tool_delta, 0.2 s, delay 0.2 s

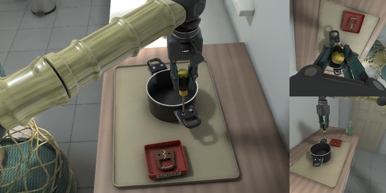R 73 601 619, 2 100 0, -100 2 -2, 27. Camera 836, -4 73 68, 100 5 0

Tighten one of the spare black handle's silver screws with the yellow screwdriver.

R496501502499501600491
